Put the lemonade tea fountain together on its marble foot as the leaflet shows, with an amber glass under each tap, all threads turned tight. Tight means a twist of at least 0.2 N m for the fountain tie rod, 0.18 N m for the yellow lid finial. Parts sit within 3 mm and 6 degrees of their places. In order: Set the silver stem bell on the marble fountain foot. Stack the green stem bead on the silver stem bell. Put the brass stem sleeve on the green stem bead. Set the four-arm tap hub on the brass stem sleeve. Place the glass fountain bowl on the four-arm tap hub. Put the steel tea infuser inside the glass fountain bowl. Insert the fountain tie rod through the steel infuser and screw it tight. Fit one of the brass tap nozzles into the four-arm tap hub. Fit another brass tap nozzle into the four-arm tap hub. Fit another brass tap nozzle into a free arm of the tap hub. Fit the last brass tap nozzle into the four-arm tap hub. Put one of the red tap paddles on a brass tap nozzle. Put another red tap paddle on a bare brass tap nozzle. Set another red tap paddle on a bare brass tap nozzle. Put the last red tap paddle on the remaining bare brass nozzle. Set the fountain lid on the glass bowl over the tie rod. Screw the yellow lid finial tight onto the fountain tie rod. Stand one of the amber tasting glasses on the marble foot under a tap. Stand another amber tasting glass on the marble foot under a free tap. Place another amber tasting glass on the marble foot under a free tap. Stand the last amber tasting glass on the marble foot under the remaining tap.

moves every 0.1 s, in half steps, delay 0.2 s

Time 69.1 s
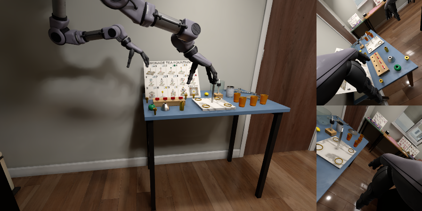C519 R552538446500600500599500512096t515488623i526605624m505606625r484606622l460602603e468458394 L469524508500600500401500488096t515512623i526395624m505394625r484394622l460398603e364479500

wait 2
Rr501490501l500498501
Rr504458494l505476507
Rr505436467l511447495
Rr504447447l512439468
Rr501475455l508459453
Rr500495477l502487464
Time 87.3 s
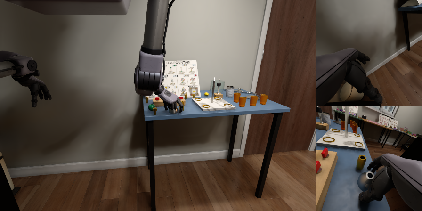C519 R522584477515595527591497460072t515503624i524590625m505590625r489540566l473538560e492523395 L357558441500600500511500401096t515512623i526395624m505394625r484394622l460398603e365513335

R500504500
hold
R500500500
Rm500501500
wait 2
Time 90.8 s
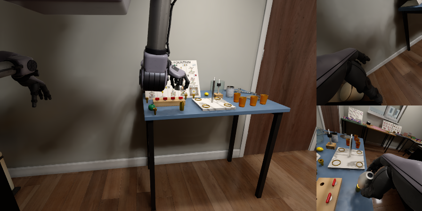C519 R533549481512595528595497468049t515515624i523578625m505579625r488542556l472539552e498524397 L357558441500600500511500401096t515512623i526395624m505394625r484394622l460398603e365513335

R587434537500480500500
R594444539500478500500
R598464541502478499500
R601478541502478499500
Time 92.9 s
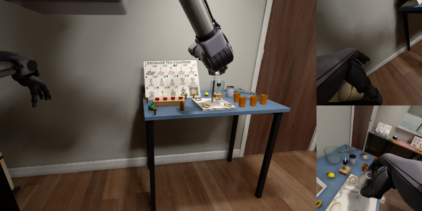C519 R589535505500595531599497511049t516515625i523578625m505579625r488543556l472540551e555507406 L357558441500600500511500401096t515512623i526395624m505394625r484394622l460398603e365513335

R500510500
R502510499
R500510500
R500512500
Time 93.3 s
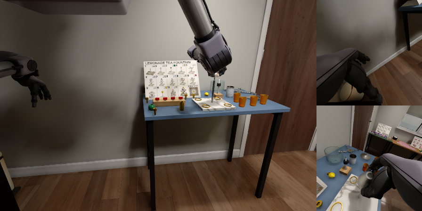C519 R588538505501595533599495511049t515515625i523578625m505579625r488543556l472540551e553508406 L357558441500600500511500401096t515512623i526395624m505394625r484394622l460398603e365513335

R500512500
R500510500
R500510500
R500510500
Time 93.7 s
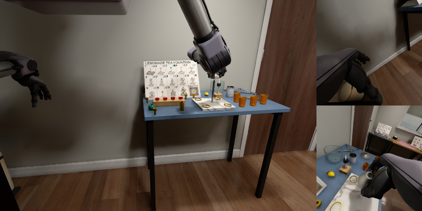C519 R588540505501595533599495511049t515515624i523578625m505579625r488543556l472540551e552509405 L357558441500600500511500401096t515512623i526395624m505394625r484394622l460398603e365513335

R500510500
R500510500
R501510502
R500512500
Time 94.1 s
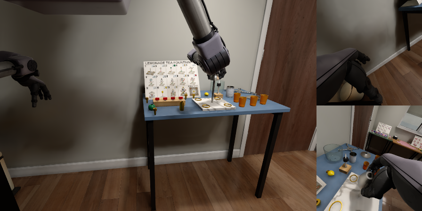C519 R588543505501595532599495511049t515515625i523578625m505579625r488543556l472540551e551509405 L357558441500600500511500401096t515512623i526395624m505394625r484394622l460398603e365513335

R500508500
hold
hold
hold
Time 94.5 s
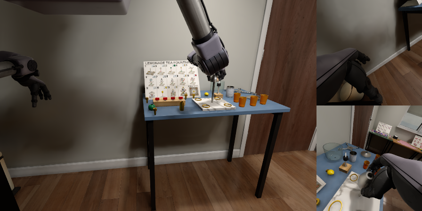C519 R588545505501595533599495511049t515515624i523578625m505579625r488543556l472540551e551510405 L357558441500600500511500401096t515512623i526395624m505394625r484394622l460398603e365513335

R500518500
R500536500
R500554500
R500562500
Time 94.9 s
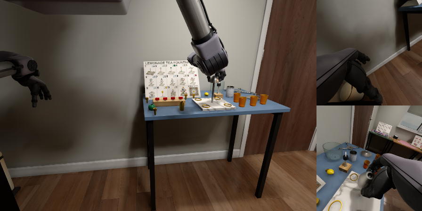C519 R588547505501595532599495511049t515515624i523578625m505579625r488543556l472540551e550510405 L357558441500600500511500401096t515512623i526395624m505394625r484394622l460398603e365513335

R498568501
R500570500
R498570501
R499568498
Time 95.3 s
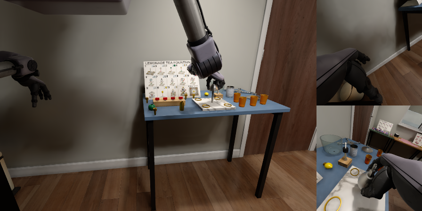C519 R588561505501595532599495511049t515515624i523578625m505579625r488543556l472540551e545512406 L357558441500600500511500401096t515512623i526395624m505394625r484394622l460398603e365513335

R499564498
R500560500
R498544501
R498528501
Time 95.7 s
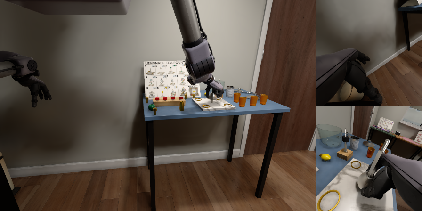C519 R588576505501595532599495511049t515515624i523578625m505579625r488543556l472540551e539514410 L357558441500600500511500401096t515512623i526395624m505394625r484394622l460398603e365513335

Rt504524495m500488497
hold
hold
R500500500
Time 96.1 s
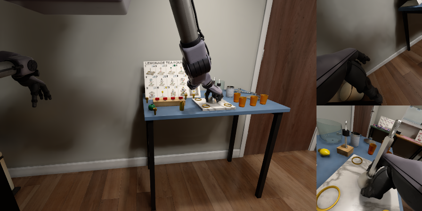C519 R588580505501595533599495511049t515515624i523578625m505579625r488543556l472540551e538514412 L357558441500600500511500401096t515512623i526395624m505394625r484394622l460398603e365513335

Rt501518497i499490499m500491498
Rt500506500i500497500m500497500
Rt500499500i500501500m500501500
hold
Ri500501500m500501500
Rt500499500i500501500m500501500
Rt500497500i500503500m500503500
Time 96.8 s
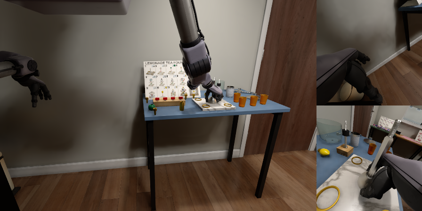C519 R588580505501595533599495511052t516513625i523580626m505581626r488543556l472540551e538514412 L357558441500600500511500401096t515512623i526395624m505394625r484394622l460398603e365513335

Rt500493500i501506500m500507500r500499503l500499502
R500498497t500491500i501509500m500509500r500499505l501498505
R501486489t499492500r500499506l501498506
R504468479500498500500t499496500r500499506l500499505
R507446474500492500500m500501500r500499505l500500504
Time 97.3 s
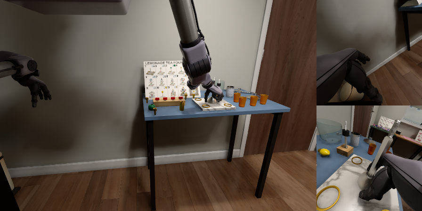C519 R588580505501595533599495511067t516506625i524588626m505589626r488542559l473538554e538514412 L357558441500600500511500401096t515512623i526395624m505394625r484394622l460398603e365513335

R507428476500486500500r500499504
R506408485500476500500
R503392495500466503500
R502384499500462503500
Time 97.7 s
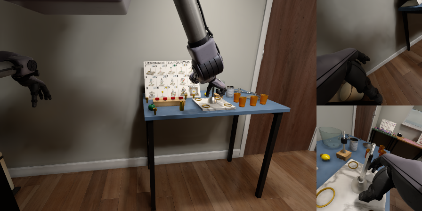C519 R589567500499594533598495518072t515503625i524590626m505591626r489540565l473538559e545514401 L357558441500600500511500401096t515512623i526395624m505394625r484394622l460398603e365513335

R498388501498460501500
R487394500500458500500
R476410499500460503500
R458422496500460503500
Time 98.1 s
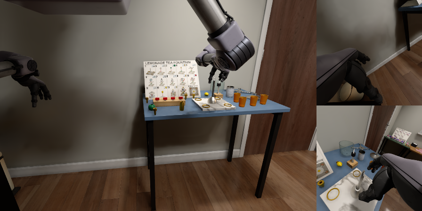C519 R589544499490595531590495544072t515503625i524590626m505591626r489540566l473538559e564503391 L357558441500600500511500401096t515512623i526395624m505394625r484394622l460398603e365513335

R442440496500460503500
R422458494498460501500
R408474492498460501500
R397488491500460503500
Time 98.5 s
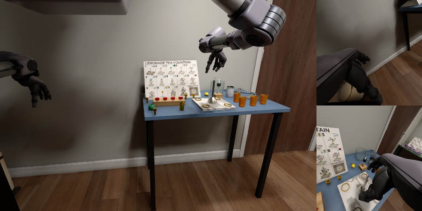C519 R578529498481594526574496568072t515503625i524590626m505591626r489540566l473538559e580485386 L357558441500600500511500401096t515512623i526395624m505394625r484394622l460398603e365513335

R389494490500460503500
R387498492500462503500
R387500492498462501500
R386500490498462501500
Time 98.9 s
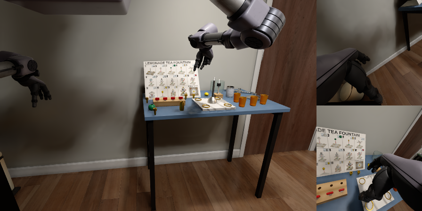C519 R556527496473594519551497586072t515503625i524590626m505591626r489540566l473538559e579487385 L357558441500600500512500401096t515512623i526395624m505394625r484394622l460398603e365513335

R386500490500462500500
R386500490501462502500
R386502490498460501500
R389504490498460501500
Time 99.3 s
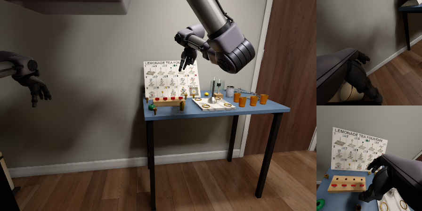C519 R532527494469594511526497596072t515503625i524590626m505591626r489540566l473538559e562505387 L357558441500600500512500401096t515512623i526395624m505394625r484394622l460398603e365513336

R396510492498460501500
R410526491498462501500
R422540494498460501500
R442558496498460501500
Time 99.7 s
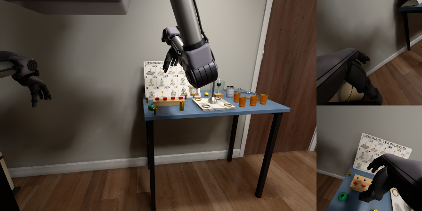C519 R509528491467594501498498600072t515503625i524590626m505591626r489540566l473538559e538519393 L357558441500600500512500401096t515512623i526395624m505394625r484394622l460398603e365513336

R455574498498460501500
R472592500500462500500
R486602501500462500500
R496610501500462500500
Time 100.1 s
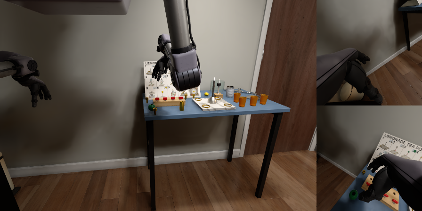C519 R497544490468594489466499594072t515503625i524590626m505591626r489540566l473538559e524523395 L357558441500600500511500401096t515512623i526395624m505394625r484394622l460398603e365513335

R498606501500464500500
R500584500500472500500
R501556502500482500500
R501530502499490498500
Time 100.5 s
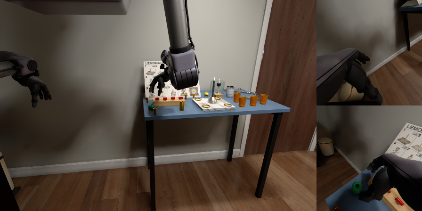C519 R496564490471594482445500584072t515503625i524590626m505591626r489540566l473538559e524522398 L357558441500600500511500401096t515512623i526395624m505394625r484394622l460398603e365513335

hold
hold
hold
hold
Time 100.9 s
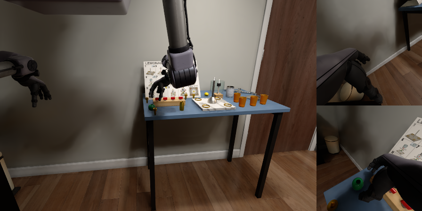C519 R496569490473594479440500580072t515503625i524590626m505591626r489540566l473538559e523522402 L357558441500600500511500401096t515512623i526395624m505394625r484394622l460398603e365513335

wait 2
R487514490t500502500i500498500m500497500
R475528482t500504500i500496500m500495500
R472544479
R479550486t500504500i500496500m500496500
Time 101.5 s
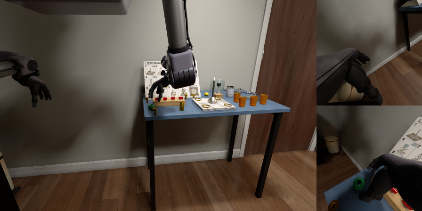C519 R494571489473594479440500580070t515504625i524589626m505589626r489540566l473538559e522522401 L357558441500600500511500401096t515512623i526395624m505394625r484394622l460398603e365513335

R489552493t500501500i500500499m500499500
R495544497t500508500i500496500m500495499r500500499l500500499
R500524500t500501500i500499500m500499500r500500501l500499500
R502508499t500505500i500496500m500496499r500499500
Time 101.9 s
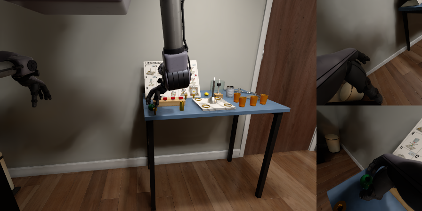C519 R490581486473594479440500580063t515508625i524585625m505585626r489540566l473538559e517523399 L357558441500600500511500401096t515512623i526395624m505394625r484394622l460398603e365513335

Rt500498500i500501500m500502500r500500501
R500500500i500501500
Rt500501500i500498500m500499500
Rt500504500i500495500m500495500
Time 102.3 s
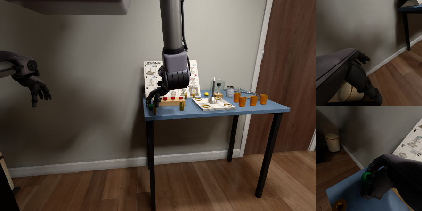C519 R491583486473594479440500580058t515510625i524584625m505584625r489540566l473537559e517523399 L357558441500600500511500401096t515512623i526395624m505394625r484394622l460398603e365513335

Rm500495500
Rt500504500i500495500m500495500
Rt500504500i500495500m500495500
Rt500504500i500495500m500495500
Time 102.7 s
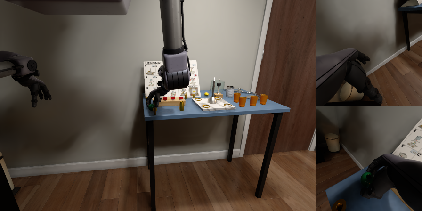C519 R491583486473594479440500580051t515514625i523579625m505579625r489540566l473537559e516523399 L357558441500600500511500401096t515512623i526395624m505394625r484394622l460398603e365513335

Rt500504500i500495500m500495500
Rt500504500i500495500m500495500
Rt500505500i500495500m500495500
Rt500500499i500499500m500495500
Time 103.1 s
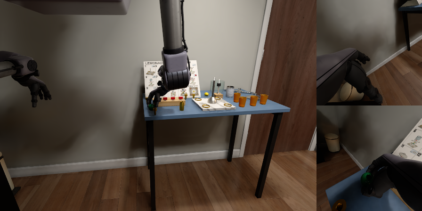C519 R491583486473594479440500580040t515518625i523573625m505573625r489540566l473537559e516523399 L357558441500600500511500401096t515512623i526395624m505394625r484394622l460398603e365513335

Rt500505499i500498500m500499500
Rt501514497i500494498m500496498r500500498l500501498
Rt501518497i499493498m500495498r500500497l500500497
Rt501516497i499492498m500494498
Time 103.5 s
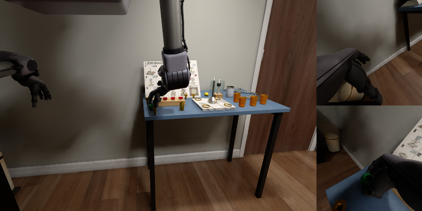C519 R491583486473594479440500580039t515518624i523572626m505571626r489540566l473537559e516523399 L357558441500600500511500401096t515512623i526395624m505394625r484394622l460398603e365513335

R500496500m500493498r500500497l500500498
R500478500i499491499r500500497l500500498
R504458502l500500498
R515436503500504500500r500500497l500500498
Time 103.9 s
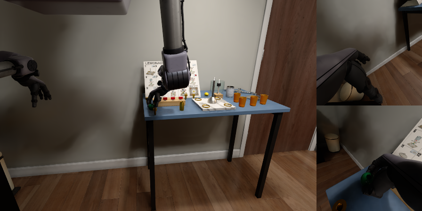C519 R490583486473594479440500580036t515520624i523572625m505571625r489540563l473538556e516523399 L357558441500600500511500401096t515512623i526395624m505394625r484394622l460398603e365513335

R532424505500508500500
R556424508500512500500t502516497i499491498m500493498r500501497l500501498
R575434513500516500500t502519496i499490497m500492497r500501497l500501498
R589446517501520502500t502521495i499489497m500491497
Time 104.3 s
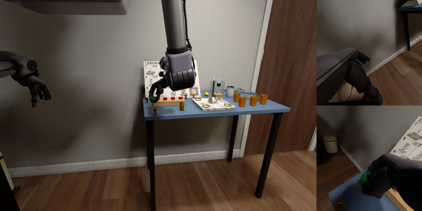C519 R497567487472594481445500583036t515520624i523572626m505571625r489540559l473538554e524522397 L357558441500600500511500401096t515512623i526395624m505394625r484394622l460398603e365513335

R598454518501522502500t502522495m500490497r500501498l500501499
R600456519498522501500r500501499l500501499
R598456518498522501500r500502499
R599456517500522500500t502515497i499492498m500494498l500501499
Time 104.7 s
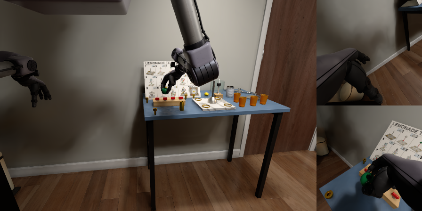C519 R514558491469594485456499590036t515520624i523571625m505570625r488542556l473539552e540518396 L357558441500600500511500401096t515512623i526395624m505394625r484394622l460398603e365513335

R601456516500524500500
R600456519500524500500
R599456520500522500500
R599454520500522500500
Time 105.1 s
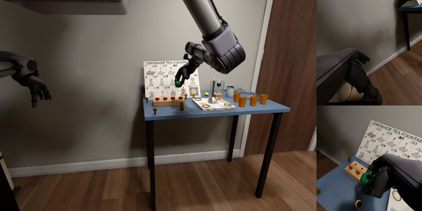C519 R534549494467594490471500596036t515520624i523572625m505570625r488543556l472540551e559507395 L357558441500600500511500401096t515512623i526395624m505394625r484394622l460398603e365513335

R600454519500524500500
R599456517500524500500
R599456517500522500500
R599456517502522499500
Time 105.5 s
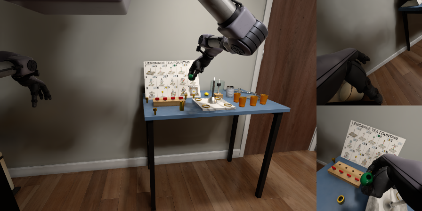C519 R557538499465594496489500599036t515520624i523572625m505570625r488543556l472540551e577488395 L357558441500600500511500401096t515512623i526395624m505394625r484394622l460398603e365513335

R598458518502522499500
R595460518500522500500
R586466517500520500500
R567488512499516498500
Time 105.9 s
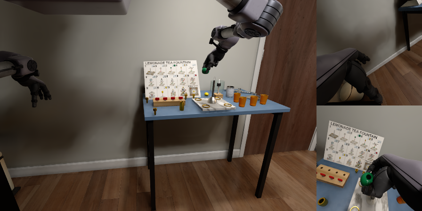C519 R576530502465594502503500600036t515520624i523572625m505570625r488543556l472540551e583478396 L357558441500600500511500401096t515512623i526395624m505394625r484394622l460398603e365513335

R548512508499512498500
R524534504t501516497m500493498
R510540502t501515497
R504528502502502499500
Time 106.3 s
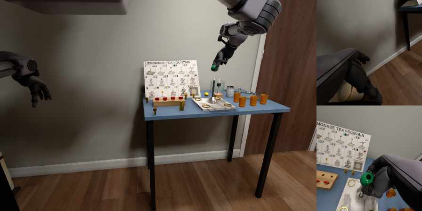C519 R589529505466594505514500599036t515520624i523572625m505570625r488543556l472540551e583476399 L357558441500600500511500401096t515512623i526395624m505394625r484394622l460398603e365513335

hold
hold
hold
hold
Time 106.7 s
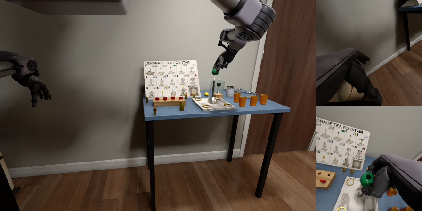C519 R589534505466594506515500599036t515520624i523571625m505570625r488543556l472540551e581480400 L357558441500600500511500401096t515512623i526395624m505394625r484394622l460398603e365513335

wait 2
R500504500
R498508501
R496510501500500497500
R496510501
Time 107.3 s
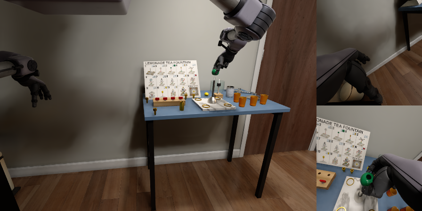C519 R589534505466594505515500599036t515520624i523571625m505570625r488543556l472540551e580480400 L357558441500600500511500401096t515512623i526395624m505394625r484394622l460398603e365513335

R497512500
R500512500
R500512500
R500512500
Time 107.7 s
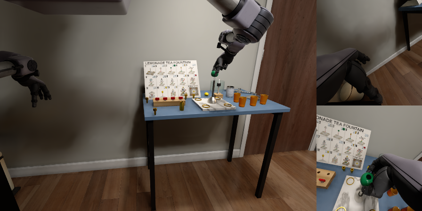C519 R589537505467594506515499599036t515520624i523571625m505570625r488543556l472540551e579482400 L357558441500600500511500401096t515512623i526395624m505394625r484394622l460398603e365513335

R500512500
R501510502
R501510502
R500512500
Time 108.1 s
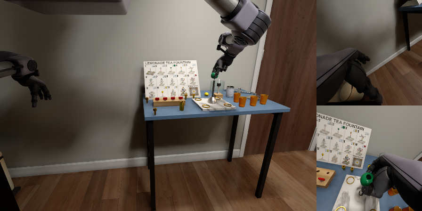C519 R589539505467594506515499599036t515520624i523571625m505570625r488543556l472540551e578484401 L357558441500600500511500401096t515512623i526395624m505394625r484394622l460398603e365513335

R499512498
R500512500
R501512502
R500512500
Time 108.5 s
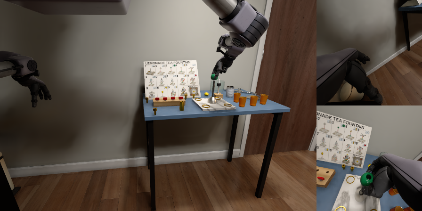C519 R589542505467594506515499599036t515520624i523571625m505570625r488543556l472540551e577486401 L357558441500600500511500401096t515512623i526395624m505394625r484394622l460398603e365513335

R500508500
R500504500
hold
hold
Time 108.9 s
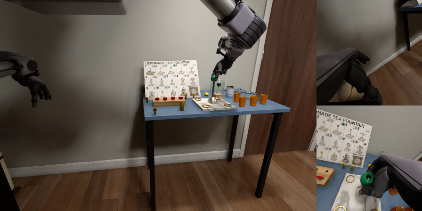C519 R589544505467594506515499599036t515520624i523572625m505570625r488543556l472540551e576487402 L357558441500600500511500401096t515512623i526395624m505394625r484394622l460398603e365513335

R500522500
R500546500
R500566500
R500576500
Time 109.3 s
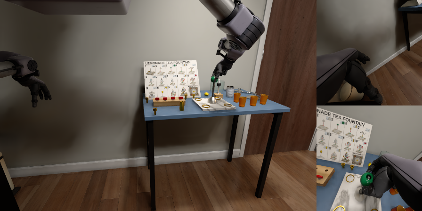C519 R589547505467594505515499599036t515520624i523571625m505570625r488543556l472540551e575488402 L357558441500600500511500401096t515512623i526395624m505394625r484394622l460398603e365513335

R500580500t501517496i499491498m500492497
R498576501500500497500t501520496i499490498m500491497
R500556500t502522495i499489498m500490497
R500534500
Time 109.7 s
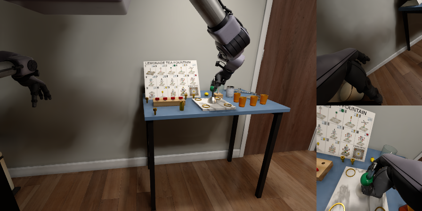C519 R589562505467594506515499599036t515520624i523571625m505570625r488543556l472540551e568494408 L357558441500600500511500401096t515512623i526395624m505394625r484394622l460398603e365513335

R500516500
Rt502515497i499492498m500493497
R500500500500500500500
hold
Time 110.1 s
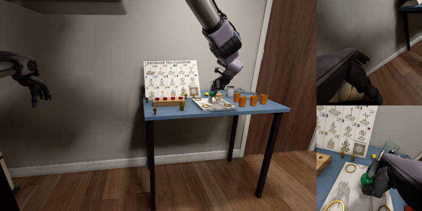C519 R589569505468595506515499599036t514520624i523571625m505570625r488543556l472540551e563497413 L357558441500600500511500401096t515512623i526395624m505394625r484394622l460398603e365513335

R500500500m500493498
Rt501511498i500494499m500495499
Rt500504500i500498500m500498500
Rt500499500i500501500m500501500
hold
